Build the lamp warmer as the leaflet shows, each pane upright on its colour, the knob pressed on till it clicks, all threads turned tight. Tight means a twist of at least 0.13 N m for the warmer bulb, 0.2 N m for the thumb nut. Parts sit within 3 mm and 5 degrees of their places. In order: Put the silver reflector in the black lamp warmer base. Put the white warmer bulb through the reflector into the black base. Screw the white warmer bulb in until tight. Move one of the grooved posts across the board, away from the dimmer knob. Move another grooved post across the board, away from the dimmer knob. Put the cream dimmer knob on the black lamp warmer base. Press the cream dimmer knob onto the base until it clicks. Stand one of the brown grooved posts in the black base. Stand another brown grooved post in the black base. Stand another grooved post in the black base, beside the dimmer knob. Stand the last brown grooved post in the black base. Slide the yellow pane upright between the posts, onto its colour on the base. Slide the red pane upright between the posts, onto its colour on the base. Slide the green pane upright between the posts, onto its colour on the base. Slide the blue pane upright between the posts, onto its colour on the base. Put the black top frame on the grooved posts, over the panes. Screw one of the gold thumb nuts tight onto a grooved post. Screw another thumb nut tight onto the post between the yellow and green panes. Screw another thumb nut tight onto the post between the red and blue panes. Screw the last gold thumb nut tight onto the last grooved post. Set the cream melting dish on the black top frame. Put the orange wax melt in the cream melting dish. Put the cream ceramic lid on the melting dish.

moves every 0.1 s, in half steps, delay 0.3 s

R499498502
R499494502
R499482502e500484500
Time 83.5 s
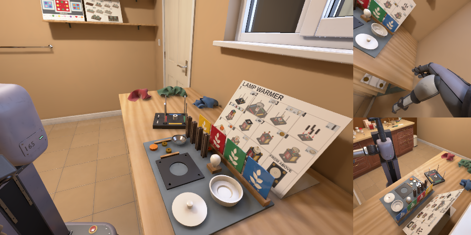C527 R475565265500600500600500498081t513490603i518589604m503590605r489590602e385550247

R499464502e500466500
R501444503e500448500
R499430502e502440501
R499434502e502440501
R499438502e500442500
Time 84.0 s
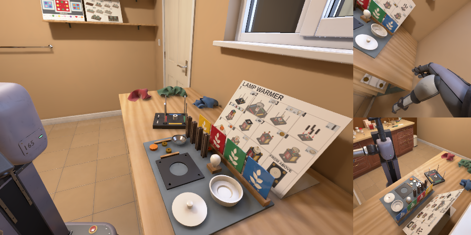C527 R475562265500600500600500498081t513490603i518589604m503590605r489590602e385546247

R499444502e500444500
R500444504e500444500
R500448504e498448499
R500458504e496454499
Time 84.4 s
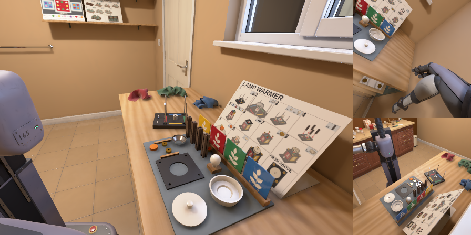C527 R475552265500600500600500498081t513490603i518589604m503590605r489590602e386536247

R499476502
hold
hold
hold
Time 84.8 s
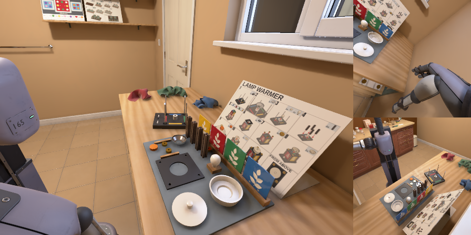C527 R475544265500600500600500498081t513490603i518589604m503590605r489590602e385528247

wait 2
R501496503
R507494503500502496500
R518488503502506490500
R529480502504512484500
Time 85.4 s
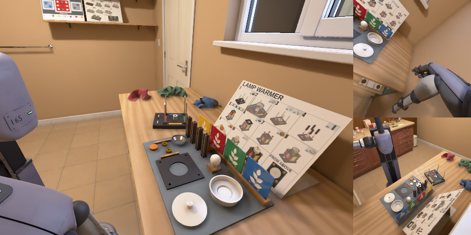C527 R475543265500600500600500498081t513490603i518589604m503590605r489590602e385528247

R544472504505516476500
R555462506508520469500
R567450508511520459500
R575436511514520452500
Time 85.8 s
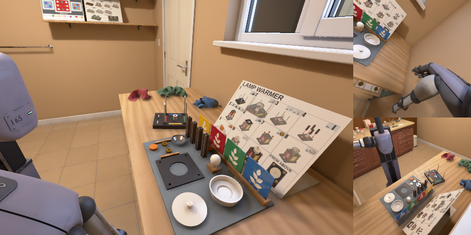C527 R478542265505600501600495495081t513490603i518589604m503590605r489590602e386527247

R582422516517518444500
R583408523522516438500
R583394534524508432500e516470508
R576382548526500426500
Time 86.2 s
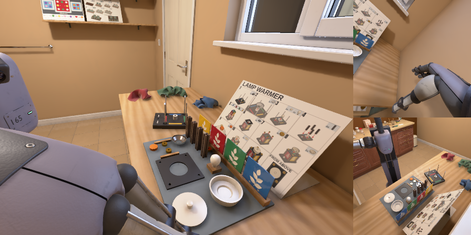C527 R490533266527596505595474483081t513490603i518589604m503590605r489590602e389524248

R565372561525488424500
R550370577524476426500e519472512
R530372595521460429500e521472512
R511382613516446435500e518468513
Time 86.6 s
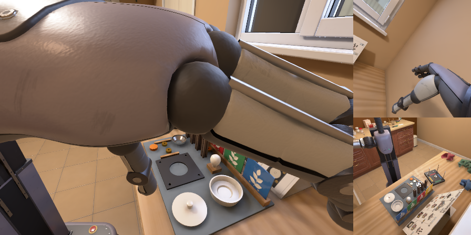C527 R504516272561578515578444473081t513490603i518589604m503590605r489590602e392520249

R486400632510432444500e516466515
R464426647505420459500e520468516
R444462659497408480500e521466519
R436504658488408504500e524462522
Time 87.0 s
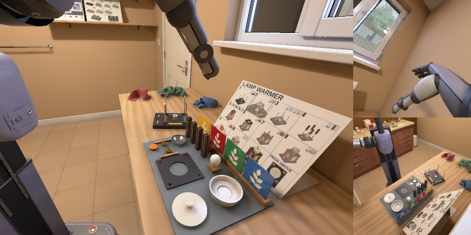C527 R510495287580547538557420480081t513490603i518589604m503590605r489590602e395514251

R440540642481418527500e526458527
R453572619473434548500e529456530
R466592594468454561500e532458534
R478602571463472569500e531458535
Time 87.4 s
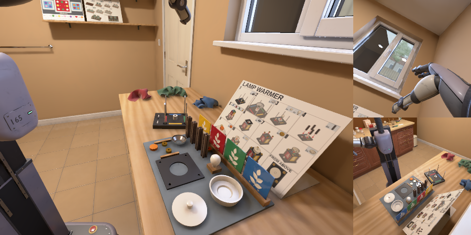C527 R502489312558540571551414507081t513490603i518589604m503590605r489590602e399508255

R485610550457488574500e531460537
R491610529455504575500e530460539
R496608509451518573500e529462541
R503600493450532569500e527464540
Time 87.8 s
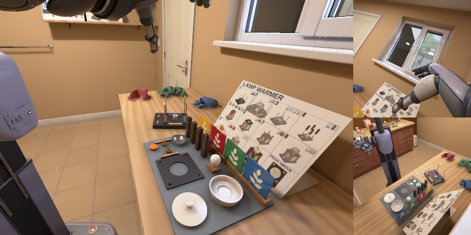C527 R495504328521566572570438536081t513490603i518589604m503590605r489590602e404502260

R509590476449542562500e525468542
R513578464449552551500e525470542
R518566453450558541500e521472540
R520550448452562531500e520474538
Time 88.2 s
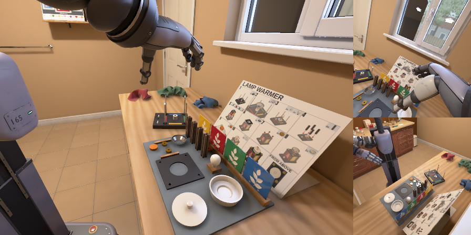C527 R494522328496586552590481539081t513490603i518589604m503590605r489590602e408496266

R524536443455564522500e518476537
R524524443459564512500e517478534
R526512443463562503500e515482534
R524502449465556497500e512484530
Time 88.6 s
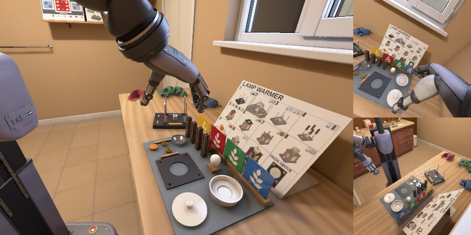C527 R496533320487595530599511510081t513490603i518589604m503590605r489590602e412492273

R521496455469550492500e511486528
R519490460474544490500e510488523
R516490468479536488500e508490518
R514488475485528490500e507492515
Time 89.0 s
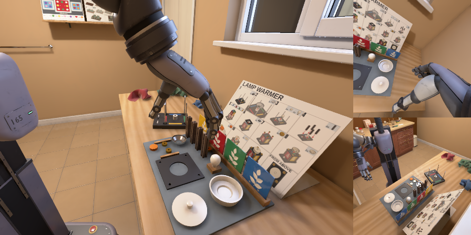C527 R501536310491599513596512475081t513490603i518589604m503590605r489590602e414489278

R511490483488522491500e504494512
R506492489492514493500e503496510
Re502498505
hold
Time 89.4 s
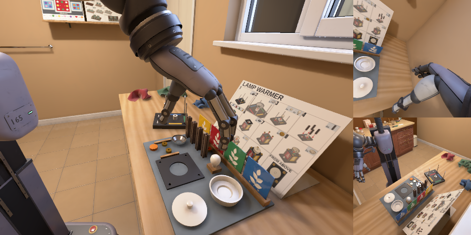C527 R504535304499600503589503455081t513490603i518589604m503590605r489590602e415488280

hold
hold
hold
R499498504
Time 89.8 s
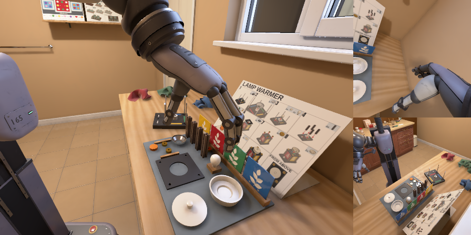C527 R505534303501600500587499451081t513490603i518589604m503590605r489590602e415488281

R498496506
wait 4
B502502503
B507510512
B514522527
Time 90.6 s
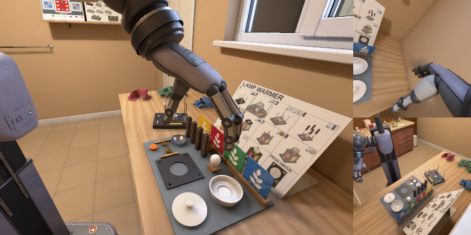C527 R504534303501600500587499451081t513490603i518589604m503590605r489590602e415487281

B521535542
B527545553
B531552561
B533555564
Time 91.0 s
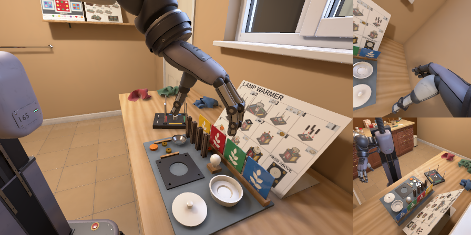C527 R512533320501600501590499457081t513490603i518589604m503590605r489590602e425487293

B532554563
B529549558
B524541550
B518530537
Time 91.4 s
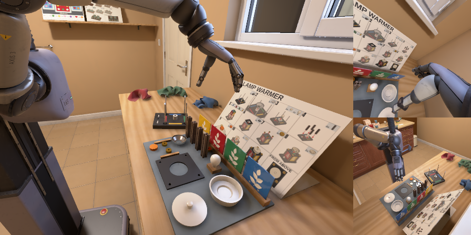C527 R530534371501600501596499474081t513490603i518589604m503590605r489590602e448487327

B511518521
hold
hold
hold
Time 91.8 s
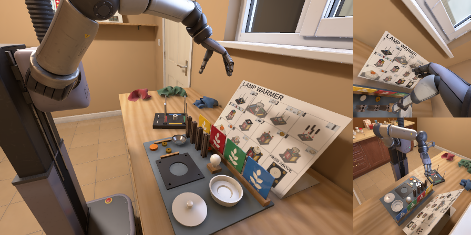C527 R534534404501600500599499484081t513490603i518589604m503590605r489590602e458487350

hold
hold
hold
hold
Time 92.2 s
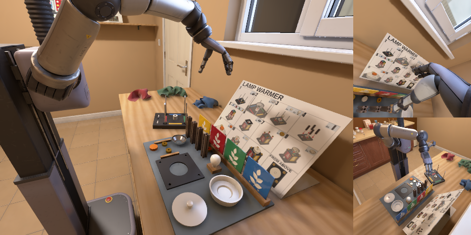C527 R534534402501600501599499484081t513490603i518589604m503590605r489590602e458487350

R496498499
hold
hold
hold
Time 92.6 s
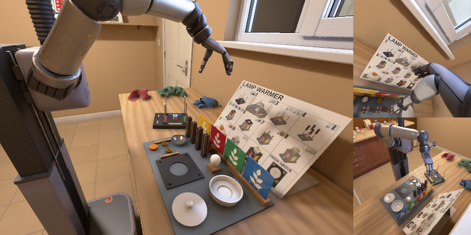C527 R534534403501600501599499485081t513490603i518589604m503590605r489590602e458487350

E493500
E472499
E439499
E405498
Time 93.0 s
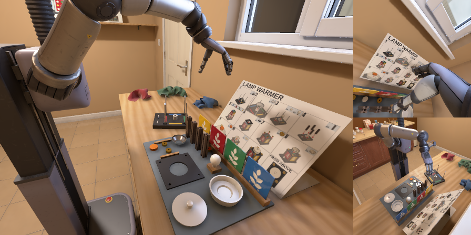C527 R534534403501600501599499485081t513490603i518589604m503590605r489590602e458487350

E380497
E371497
E380497
E406498
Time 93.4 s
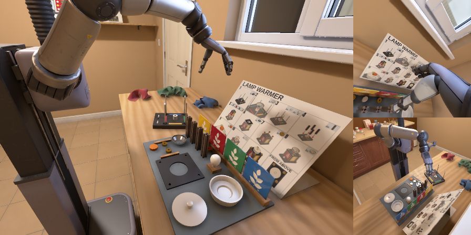C527 R534534403501600501599499484081t513490603i518589604m503590605r489590602e458487350

E442499
hold
hold
hold
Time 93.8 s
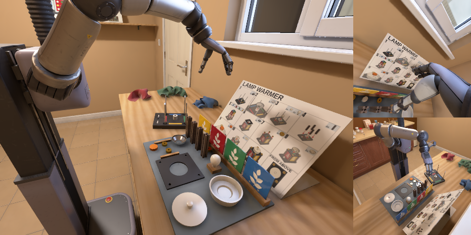C527 R534534403501600501599499484081t513490603i518589604m503590605r489590602e458487350

hold
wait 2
R490508503500506500500
R480520503500512500500
R466544504500520500500
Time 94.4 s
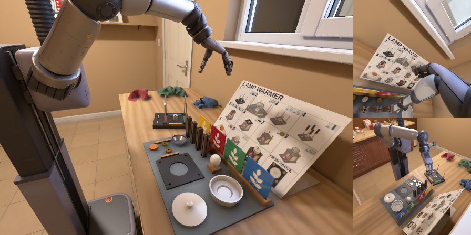C527 R534534403501600501599499485081t513490603i518589604m503590605r489590602e458487350

R454570505500526500500
R446596506500532500500e501496512
R440616506498536500500e510500521
R438628505498538500500e516506531
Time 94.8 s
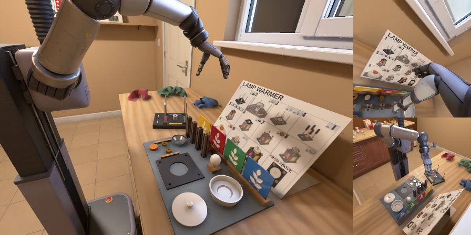C527 R530540403501600501597499476081t513490603i518589604m503590605r489590602e457486351

R436632505498538500500e523510542
R436634507500538500500e528516550
R438634507500536500500e534524558
R440636506500536502500e539534563
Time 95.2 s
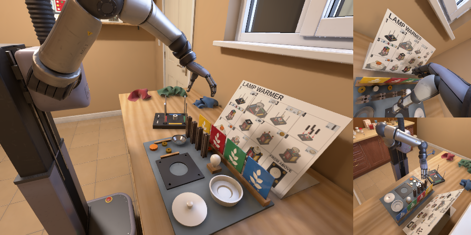C527 R521559404501600500590499457081t513490603i518589604m503590605r489590602e459487355

R442634506500536502500e541542567
R446624506500532502500e541548563
R454610503500528500500e536550556
R464586503500520500500
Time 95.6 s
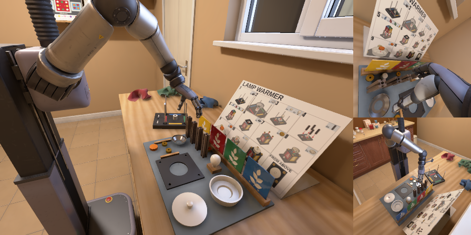C527 R512581405500600500580500440081t513490603i518589604m503590605r489590602e465491365

R474564502500514500500
R484538503500508500500
hold
hold
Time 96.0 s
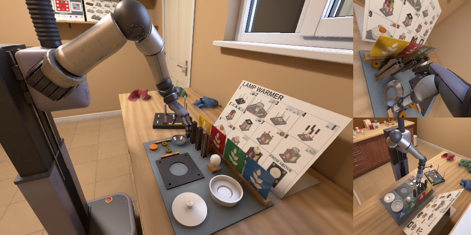C527 R505597405500600500571500430081t513490603i518589604m503590605r489590602e470498373

R498500500
hold
hold
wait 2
R500498500
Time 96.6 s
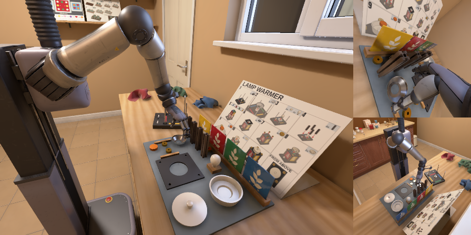C527 R505599405500600500570500428081t513490603i518589604m503590605r489590602e471500374

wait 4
Rr500499500
Ri501500500m501500500r500483501
Ri502500500r501456489
Rm502500500r502448464
Rr502466456
Rr501489467
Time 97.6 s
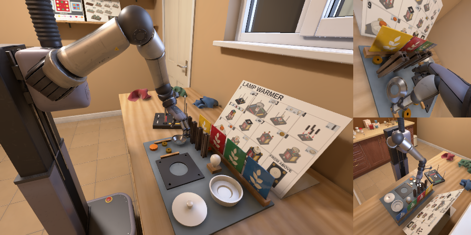C527 R505599405500600500570500428081t513490603i519589604m504590605r490568602e471500374

hold
Rr500500495
R498500502t500504501i500496501m500496500
R496512500t500508502i500494502
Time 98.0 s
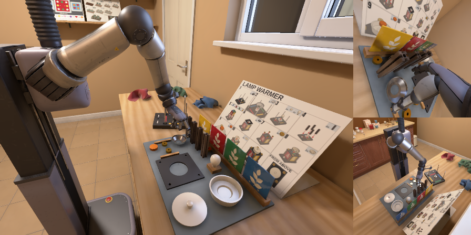C527 R505599405500600500570500428081t513489603i520589604m505590605r491534557e471500374

R494528500t500502501i500497501
R494544498t500501500
R494552500t500499500m500499500
R496550500
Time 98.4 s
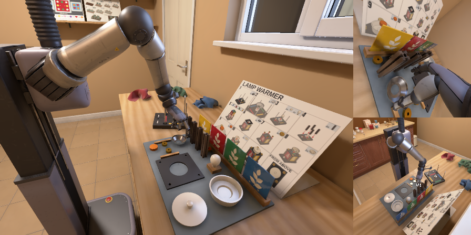C527 R505601405500600500570500428078t513495605i520585606m505586605r491534555e472501375

R496538500e513530511
R496524500
hold
R498502502
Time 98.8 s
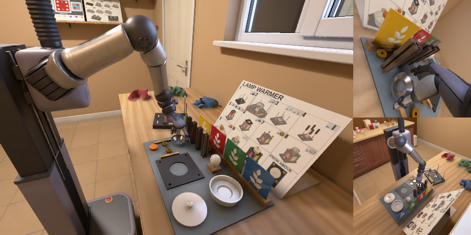C527 R504609405500600500570500428079t513493604i520585606m505585605r491534555e474506378

hold
R498498502
hold
Rt500505500i500496500m500495500
hold
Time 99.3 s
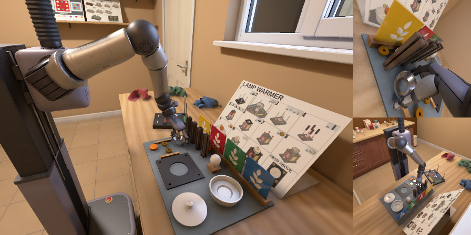C527 R504611405500600500570500428079t513494605i520585606m505585605r491534555e474507378

Rm500495500
Rt500503500i500497500m500495500
Rt500504500i500497500m500495500
Rt500504500i500497500m500495500
Rt500501500i500497500m500499500
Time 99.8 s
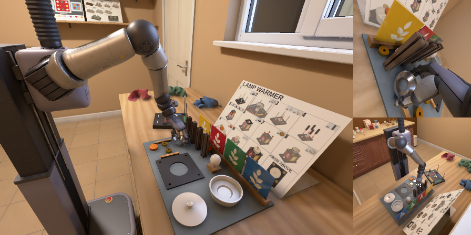C527 R504611405500600500570500428069t513499605i520581606m505580605r491534555e474507378

Rt500499500i500497500
Ri500497500
Rt500504500i500501500m500499500
Rt500510501i500499500m500496500r500500499
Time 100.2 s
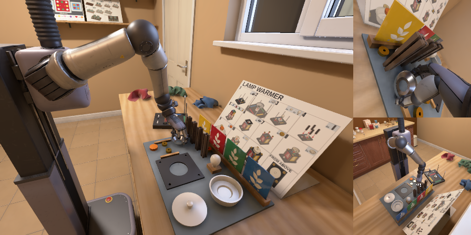C527 R504611405500600500570500428064t513500605i519577606m505577605r491534555e474507378

Rt500513500i500497500m500494499r500500497
R498488500i500495500
R498472500t500511500i500494500m500493499r500500498
R498444502m500493500r500500498
R498414506r500500498e476448472
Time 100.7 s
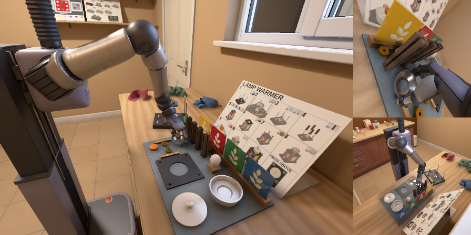C527 R504611405500600500570500428062t513503605i520577605m505576605r491534553e474507378

R497390520500496500500r500500498e468438470
R495374540500492500500e462434477
R493372571500486500500r500501498e462442499
R491382599500480500500e466454523
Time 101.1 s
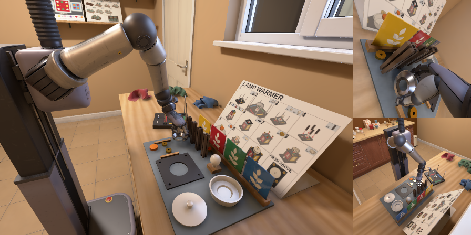C527 R504602405500600500570500428061t513502605i520576605m505576605r491534551e471500374

R489402623498476500500e473472548
R488424641500472500500r500501498e481490570
R487454651500470500500e488508585
R487486655500468500500e493528599
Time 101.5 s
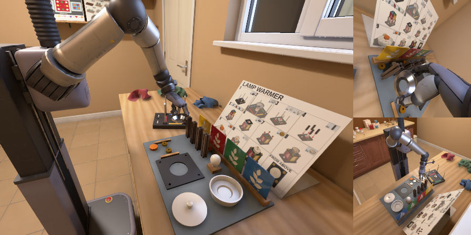C527 R503582416500600500575500434061t513502605i520576605m505576605r491535549e465491376

R489528645500470500500e499548602
R489572625500474500500e505568600
R493602593502480500500e508576586
R494612555e511574563
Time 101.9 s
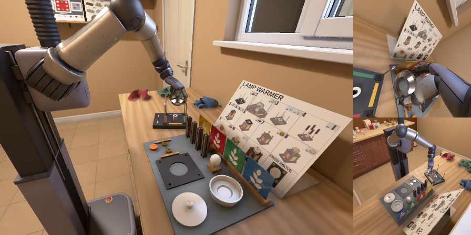C527 R502575440500600500585500447061t513502605i520576605m505576605r491536547e464494391

R498600524e511562541
R498576506
R498550500
hold
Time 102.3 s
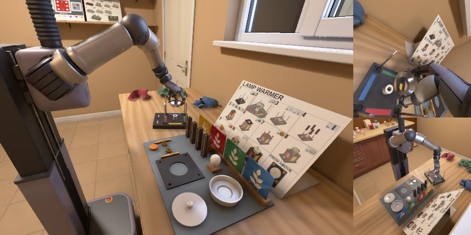C527 R501590454500600499590500456061t513502605i520576605m505576605r491536547e465506403

R498510500
hold
Rt501511500i499495500r500501500
hold
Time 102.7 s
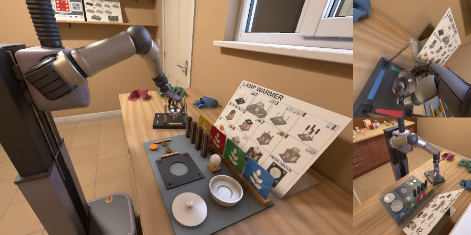C527 R501598455500600500590500457061t513502605i520576605m505576605r491536547e466510405

hold
hold
R498498498498500500500
R498500498494500502500
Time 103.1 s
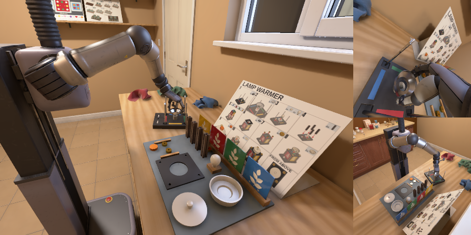C527 R501599455500600500590500457061t513502605i520576605m505576605r491536547e466510405

R498502498
R498508500494500502500
R498512500
R498514500
R498514500
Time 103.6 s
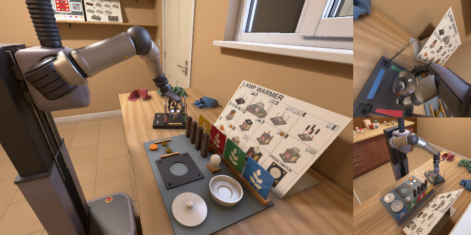C527 R501599454499600498590500457061t513502605i520576605m505576605r491537547e466511406

R498514500
R498514500
R498514500
R498514500
